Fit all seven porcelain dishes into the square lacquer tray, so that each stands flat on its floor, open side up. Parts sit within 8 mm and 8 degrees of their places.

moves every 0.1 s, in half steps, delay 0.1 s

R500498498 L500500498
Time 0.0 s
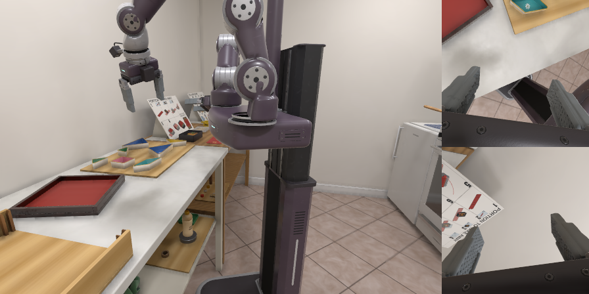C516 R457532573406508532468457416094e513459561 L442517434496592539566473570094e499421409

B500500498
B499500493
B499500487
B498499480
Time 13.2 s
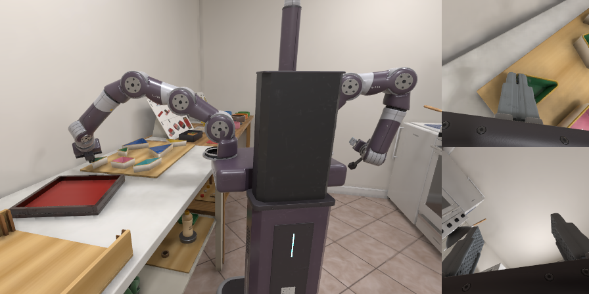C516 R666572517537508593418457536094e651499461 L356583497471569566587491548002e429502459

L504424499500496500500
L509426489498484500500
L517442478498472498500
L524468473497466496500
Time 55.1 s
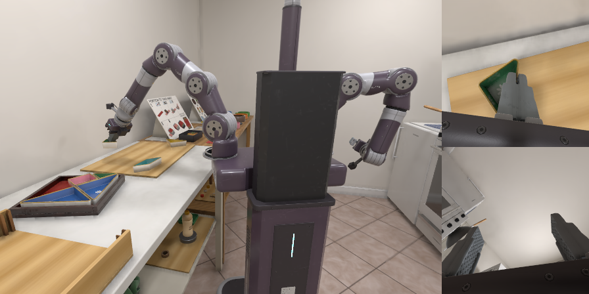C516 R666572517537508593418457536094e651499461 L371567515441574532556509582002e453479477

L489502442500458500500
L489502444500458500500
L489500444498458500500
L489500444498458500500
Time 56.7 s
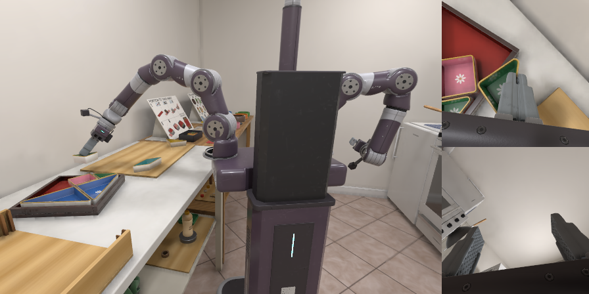C516 R666572517536508593418457536094e651499461 L364570466449574457444509582002e448490475

L499502445500458500500
L499504445498460500500
L499504445498460502500
L501504446498460502500
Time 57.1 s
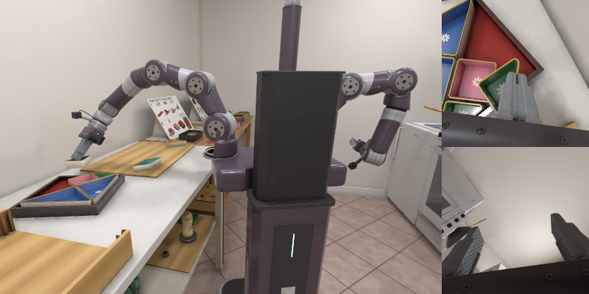C516 R666572517536508593418457536094e651499461 L363570456462574445424509565002e443493474

L503504446498460500500
L501504446500460500500
L503504446500460500500
L503506448498460500500
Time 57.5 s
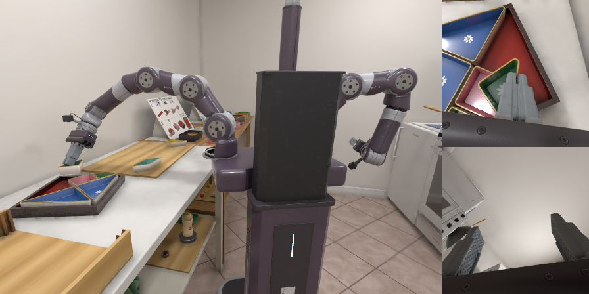C516 R666572517536508593417457536094e651499461 L363572443482574436407509537002e435501470

L503506448498460500500
L503506448498462500500
L504504452500464502500
L504502456498468502500
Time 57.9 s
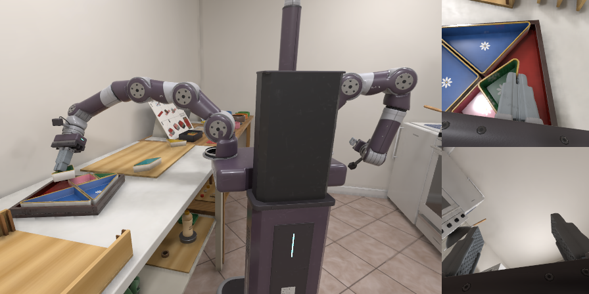C516 R666572517536508593417457536094e651499461 L364573434499574433401510513002e429508466

L504500468498476500500
L502500482500486500500
L503500492500494500500
hold
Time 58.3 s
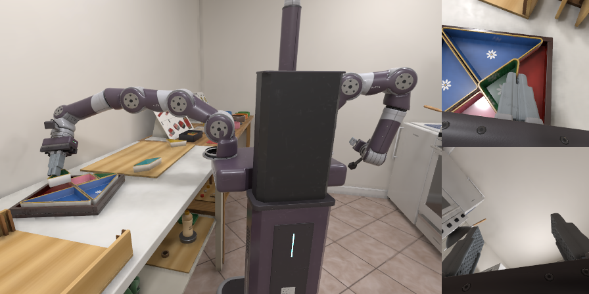C516 R666572517536508593417457536094e651499461 L364574427511574434401509494002e425516463

hold
hold
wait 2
L502496502
hold
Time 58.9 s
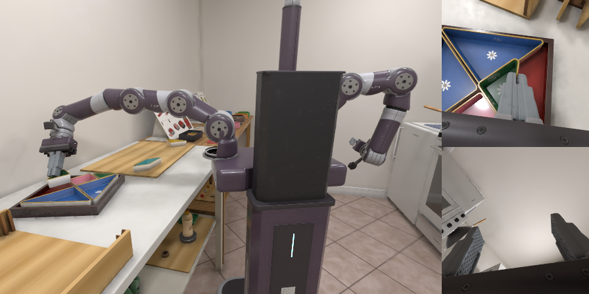C516 R666572517537508593418457536094e651499461 L364574426511574434401509494002e425516462

L502498502
hold
hold
L504504502500498502500
L504512502500496502500
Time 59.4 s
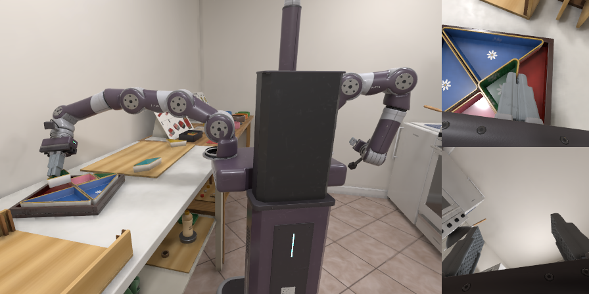C516 R666572517537508593418457536094e651499461 L364574426511574434401509494002e425516462

L504524502
L502534500
L502536500
L502530500
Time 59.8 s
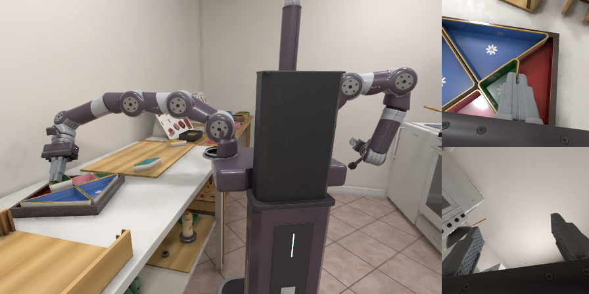C516 R666572517537508593418457536094e651499461 L365581426512574434401509492002e424520462

L502522502
L500514502500500502500
hold
L502500500
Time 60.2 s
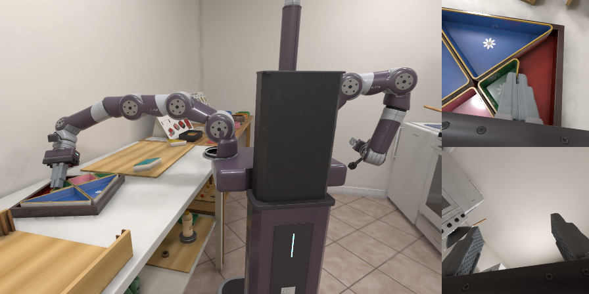C516 R666572517537508593418457536094e651499461 L365585427511574434401508492002e424522463

hold
hold
L502498500498500500512
hold
L502498502500500500500
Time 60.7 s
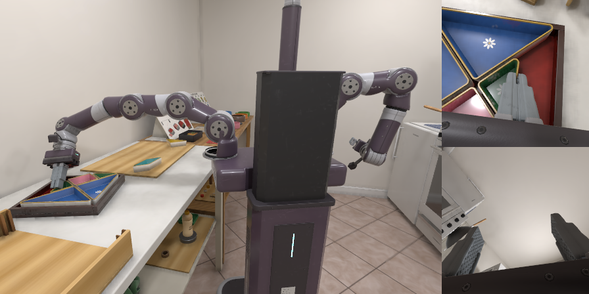C516 R666572517537508593418457536094e651499461 L365585426511574433401508492014e424522463

hold
L502496500
L500486500
L501470504
L510450517500506500500
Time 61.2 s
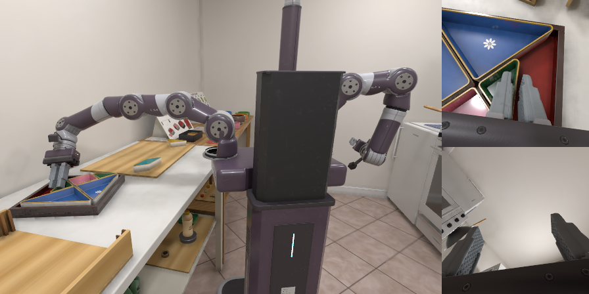C516 R666572517537508593418457536094e651499461 L365584426511574433401508492014e424521463

L520438535500512500510
L534450563500522500500
L549474589500532500500
L560490600500536498500
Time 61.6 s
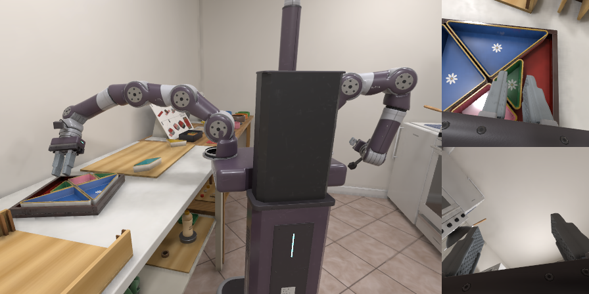C516 R666572517537508593418457536094e651499461 L370573436503574432400508504024e433504469

L562492601500536498500
L564494599500536498500
L566496599502536498500
L568496597502536498500
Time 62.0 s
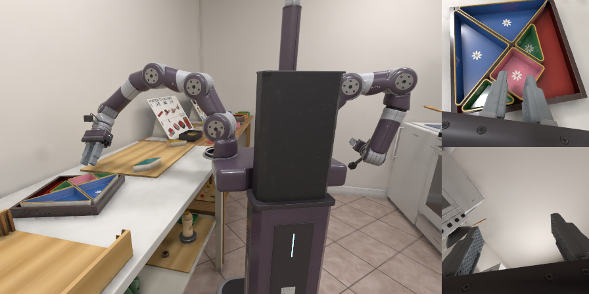C516 R666572517537508593418457536094e651499461 L382572456485573434405508530024e448491478

L569498595500536498500
L571500594500538498500
L573502592500538498500
Re502500500 L575504590500538496500e568482517
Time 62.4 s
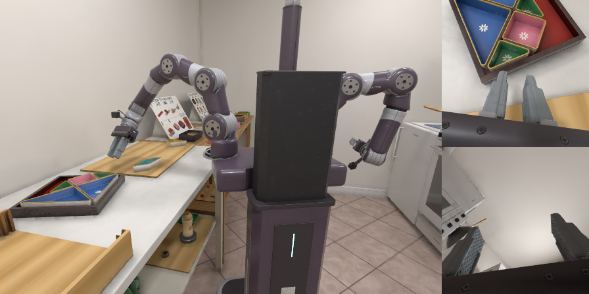C516 R666572517537508593418457536094e651499461 L395572473470573439415508552024e459486483

L578506588500540496500
L578508586500540498500
L578508584502538498500
L575510578502536496500
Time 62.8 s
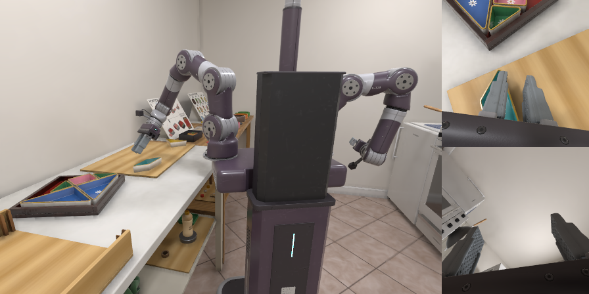C516 R666572517537508593418457536094e652499461 L411573492454573449433509574024e473483486

L566508569500534496500
L548506550500524498500
L530506530500516498500
L514504514
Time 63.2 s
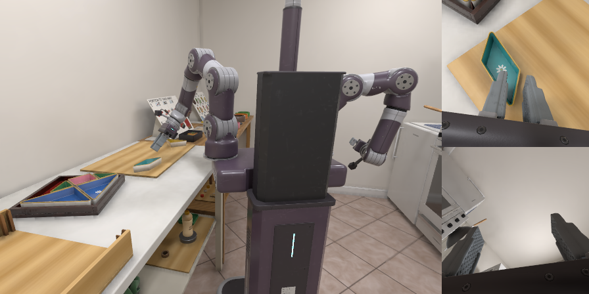C516 R666572517537508593418457536094e652499461 L425574505444573461452510587024e481481488

hold
hold
hold
hold
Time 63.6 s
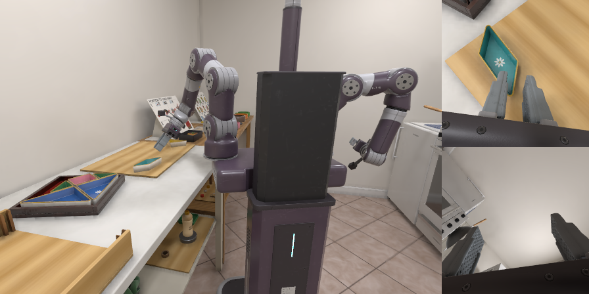C516 R666572517537508593418457536094e652499461 L427575507444574463455510589024e483481489

hold
L498500500
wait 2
L498500500
hold
L498502498
L493508495
L485518490
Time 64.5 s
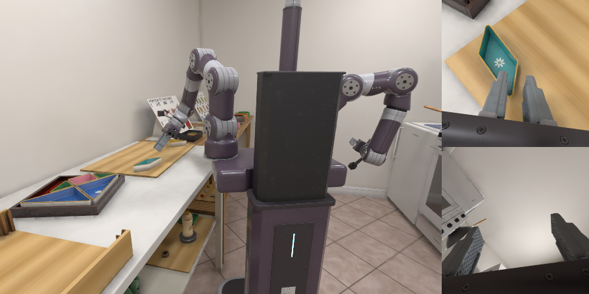C516 R666572517537508593418457536094e652499461 L426575507444574463455510589024e482481489

L474532485502502500500
L464542479
L468538484
L479528489
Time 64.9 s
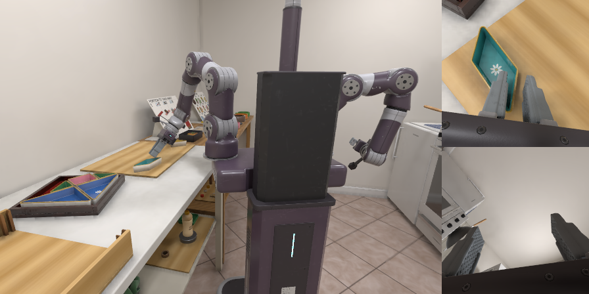C516 R666572517536508593418457536094e652499461 L420583503444574464455509589024e477485490

L491514495
hold
hold
L500498500500502500476
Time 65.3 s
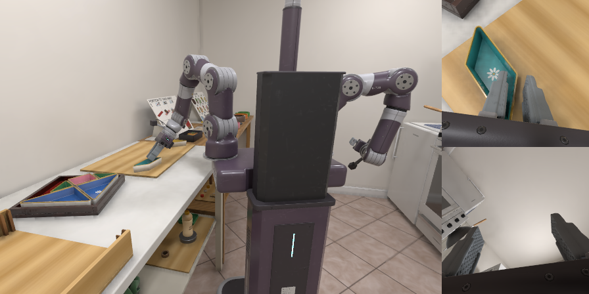C516 R666572517537508593418457536094e652499461 L419585503443574464455509589024e476487491

hold
hold
L498500500
L498498500
L498486500
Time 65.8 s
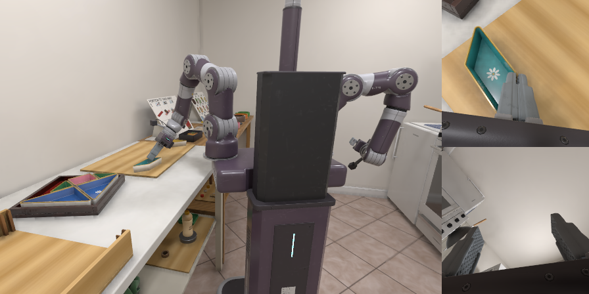C516 R666572517537508593418457536094e652499461 L419585503443574464456509589002e476486490

L498470500
L498442498
L491420493498498500500
L465426471498494500500
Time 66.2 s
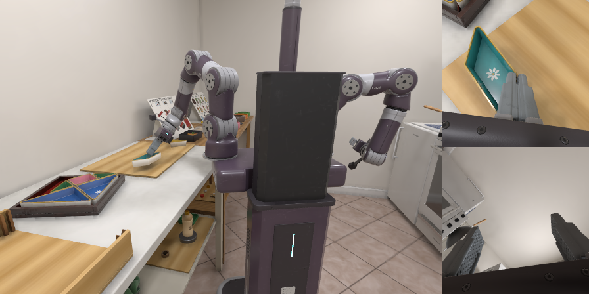C516 R666572517537508593418457536094e652499461 L418576502443574465456509589002e478483488

L438448448500488500500
L418472429500486502500
L411490422500486502500
L412498418498486502500
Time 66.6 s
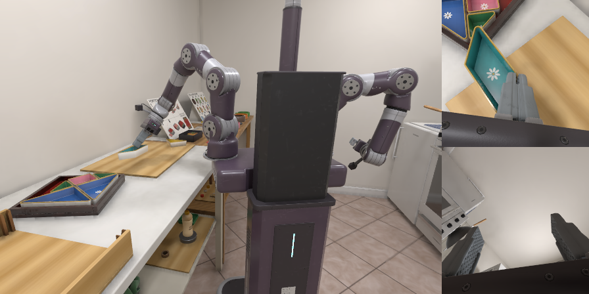C516 R666572517536508593418457536094e652499461 L403567489447575460448509585002e474478480

L415500419498486502500
L418500417498486502500
L418504415500488502500
L418504413500488502500
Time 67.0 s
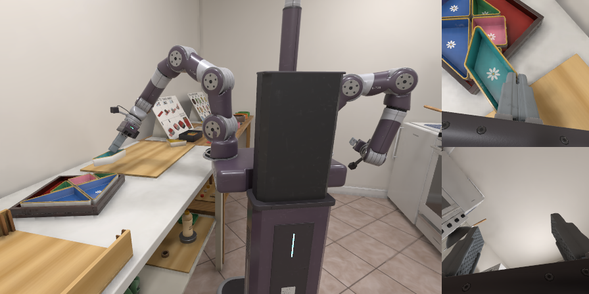C516 R666572517536508593418457536094e652499461 L388568474451575455441510580002e466481477

L420506411498488502500
L425508410498486502500
L427510408500486504500
L427512408500488504500
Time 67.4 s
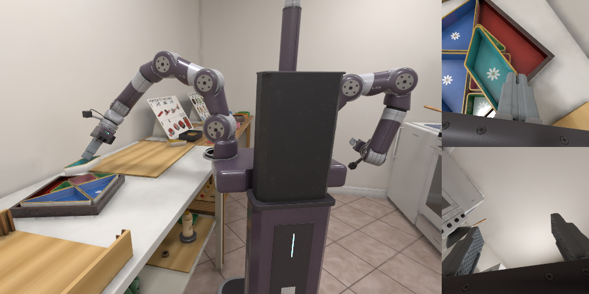C516 R666572517536508593417457536094e652499461 L371570455456575450433510574002e453486472

L429512406498488502500
L437512411498488502500
L445510421500490502500
L461506443500494502500
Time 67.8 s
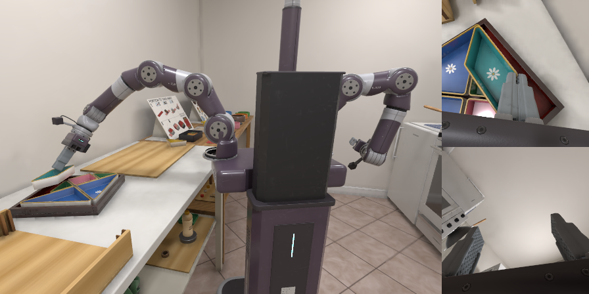C516 R666572517536508593417457536094e652499461 L357573437460574447427509568002e441494464

L476502465498496502500
L490500485
hold
hold
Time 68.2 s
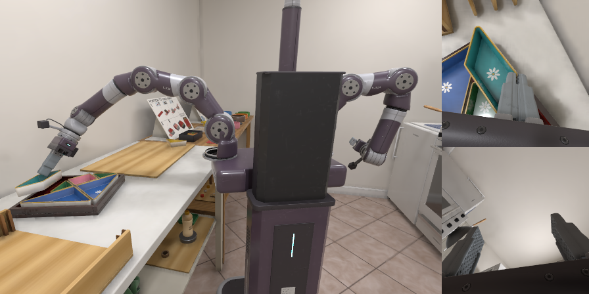C516 R666572517536508593418457536094e652499461 L353573430461574445425509566002e437498461

hold
hold
hold
L502496502
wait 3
L500504500500498500500
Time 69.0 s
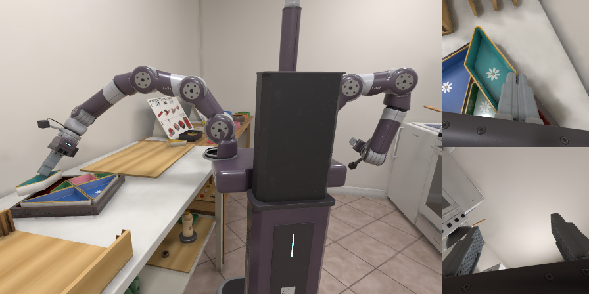C516 R666572517537508593418457536094e652499461 L353573430461574445425509566002e437498461

L500512500
L500524500500498500500
L500534500
L500536500
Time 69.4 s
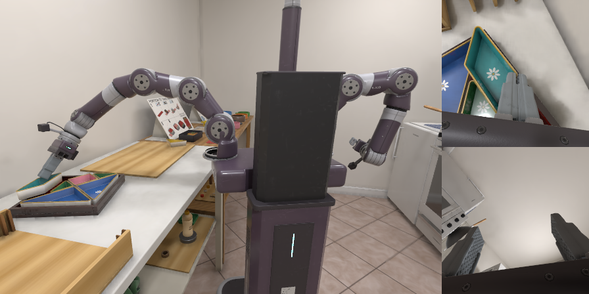C516 R666572517537508593418457536094e652499461 L352577430462574445424509565002e436500461

L502530502
L502520502
L502514502
L502506500
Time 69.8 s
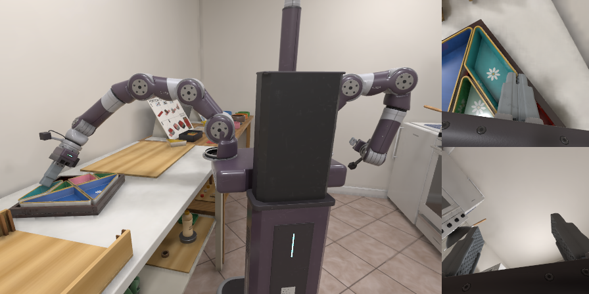C516 R666572517537508593418457536094e652499461 L352584430462574445424509565002e434505461

hold
hold
hold
L502498502500500500512
hold
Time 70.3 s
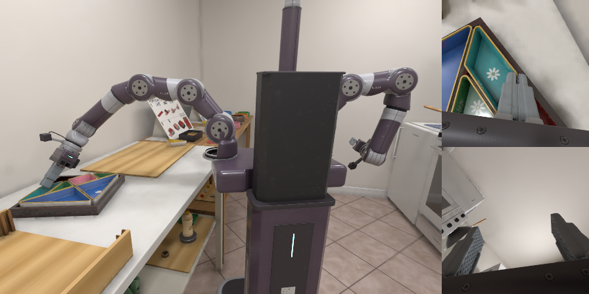C516 R666572517537508593418457536094e652499461 L352584430462574445424509565002e434505461

L500496500
L500486500
L501472504
L505450521500504500500
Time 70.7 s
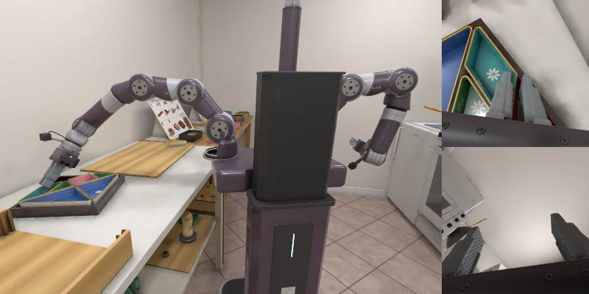C516 R666572517537508593418457536094e652499461 L352583430462574445424509565014e434504461

L513440542500508500510
L521456575498514498500
L530480600500518498500
L534494615500522500500
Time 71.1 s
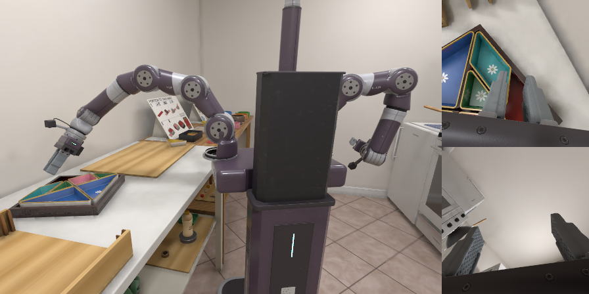C516 R666572517537508593418457536094e652499461 L356573441458574448429509570024e440495467

L538496616500522500500
L540498616500522498500
L542498616500522498500
L544498614500522498500
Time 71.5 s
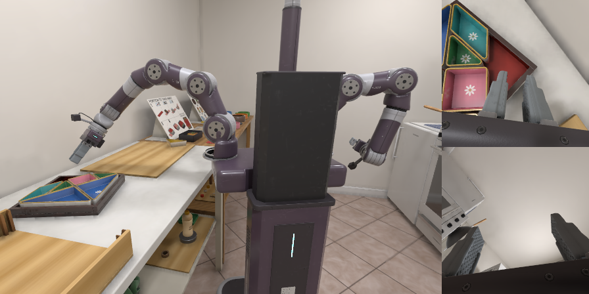C516 R666572517537508593418457536094e652499461 L362572461451574454440509579024e446491474

L544498614502522498500
L546498613502522498500
L548500613500524500500
L551502611500524500500
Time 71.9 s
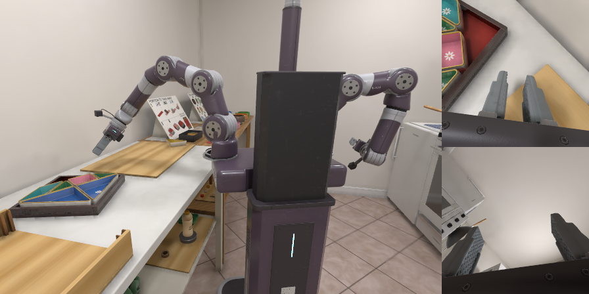C516 R666572517537508593418457536094e652499461 L373571488443574463455510589024e456488484

L553500611500522498500
L555500610502522498500
L555502608502522498500
L557502608500524498500
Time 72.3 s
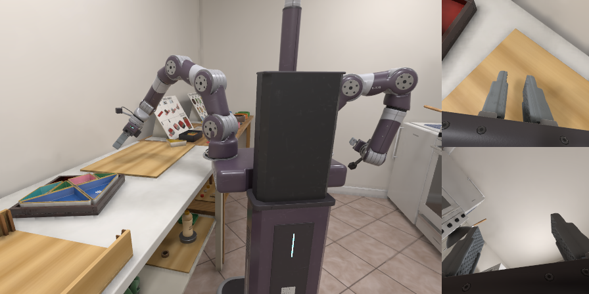C516 R666572517537508593418457536094e652499461 L382571508439574471468510594024e461487490

L559502608500524498500
L561502606502522500500
L563504605502522500500
L563506605500524498500
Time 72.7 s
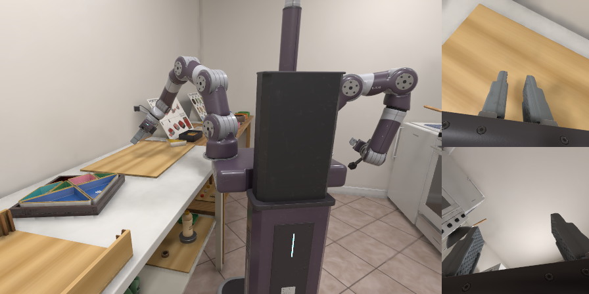C516 R666572517537508593418457536094e652499461 L394572530435574481483510598024e467488498

L566506603500524498500
L568504601502522500500
L570504602502522500500
L572506600500524498500
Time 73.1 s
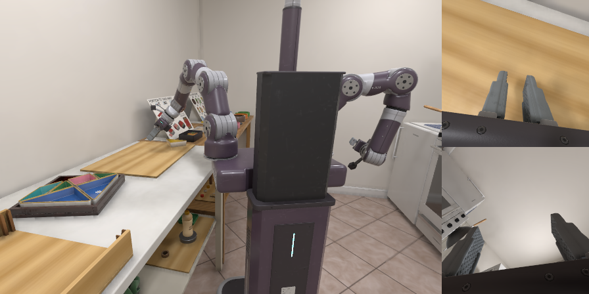C516 R666572517537508593418457536094e652499461 L408572551433574492499510600024e474490506

L572506598500524498500
L574506598502524498500
L575506596502524500500
L572506588502524500500
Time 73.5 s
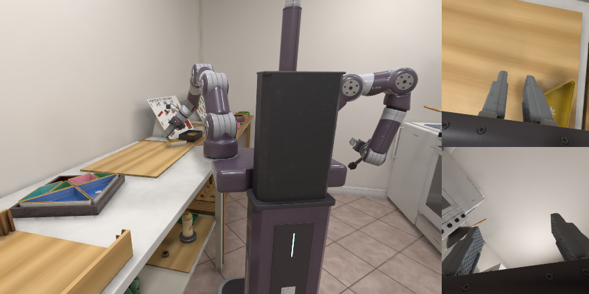C516 R666572517537508593418457536094e652499461 L423574571433574503515510598024e481494514

L565506577500522500500
L550506555500516498500
L530502536502510498500
L514500516
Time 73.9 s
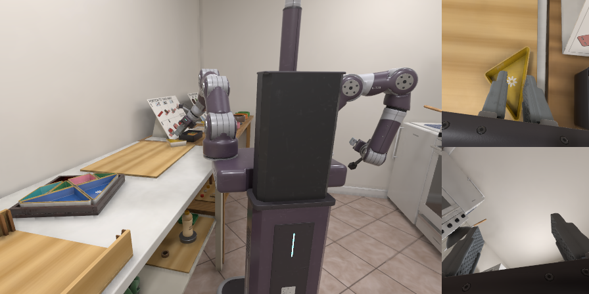C516 R666572517537508593418457536094e652499461 L437575587434574512528510595024e487498521

L503500504
hold
hold
hold
hold
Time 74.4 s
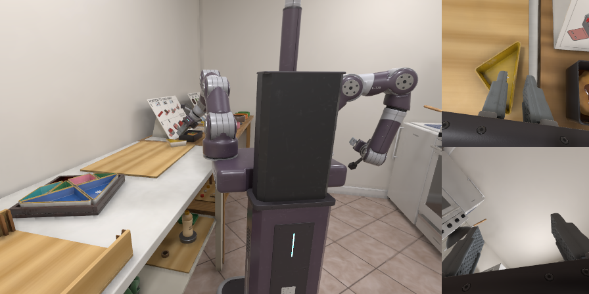C516 R666572517537508593418457536094e652499461 L438575589434574514530509595024e487499522

L499500496
hold
L499500496
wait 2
L498498498
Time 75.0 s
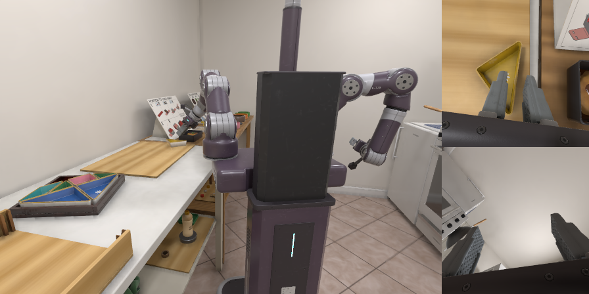C516 R666572517537508593418457536094e652499461 L438575589434574514530509595024e487499521

L494502499
L488512502
L479526505
L468538510
L467540510
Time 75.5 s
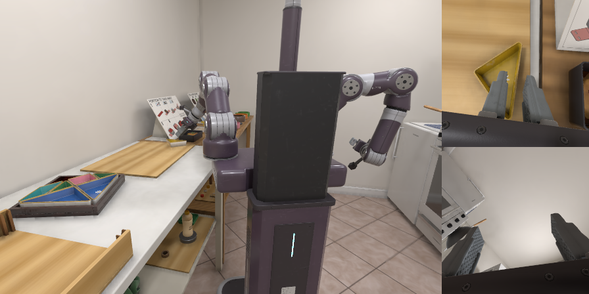C516 R666572517536508593418457536094e652499461 L436578589434574514530509595024e486501523

L473532507
L484518502
L494506501
hold
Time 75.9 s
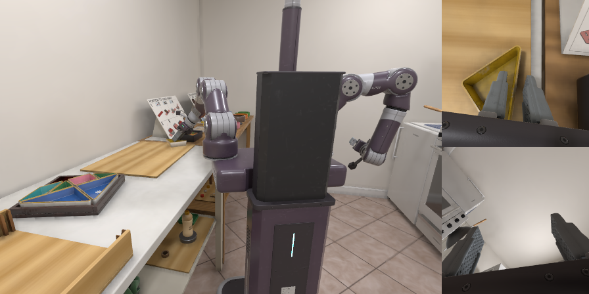C516 R666572517536508593418457536094e652499461 L431585591434574514530509595024e483507525

hold
L498498498500500500476
hold
hold
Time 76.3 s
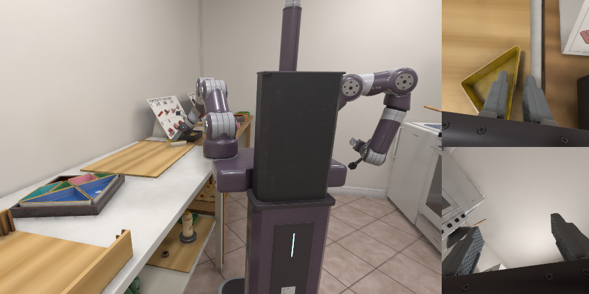C516 R666572517537508593418457536094e652499461 L431585591434574514530509595022e483507525

hold
L498492498
L500482498
L500458498
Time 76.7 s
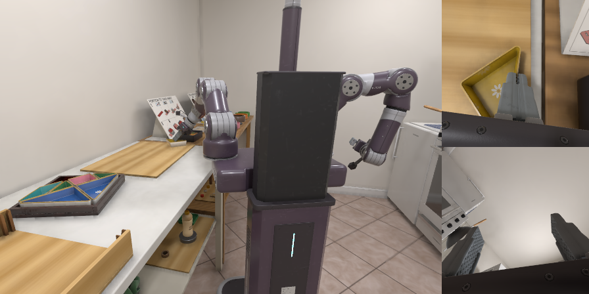C516 R666572517537508593418457536094e652499461 L431585591434574514530509595002e483507525

L499432496
L490420481500508500500
L478432451498518498500
L467454423499526496500
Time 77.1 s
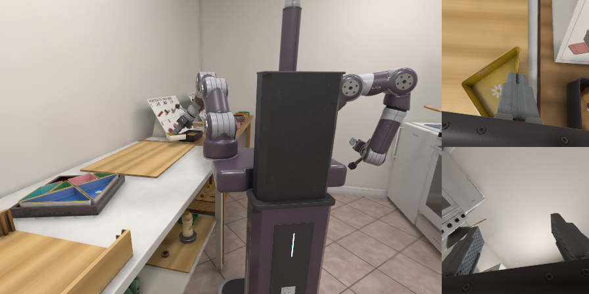C516 R666572517537508593418457536094e652499461 L430571589435574517534509593002e483495518

L462478404497532494500
L463494397495534491500
L465500395493536491500
L467502395493536491500
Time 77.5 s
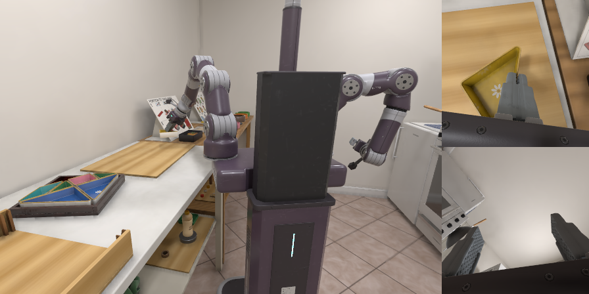C516 R666572517537508593418457536094e652499461 L423567572442577528553509584002e480484504

L471504394493536493500
L473504394496538498500
L475504394500538500500
L479506395502538502500
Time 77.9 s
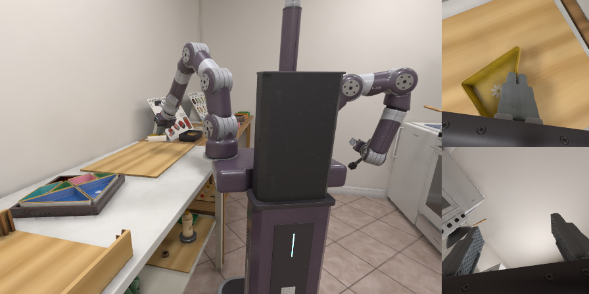C516 R666572517536508593418457536094e652499461 L417568551455580539574509567002e475475488

L485510395502538502500
L489510396504538502500e464486449
L491512398506536503500
L492512400508536503500
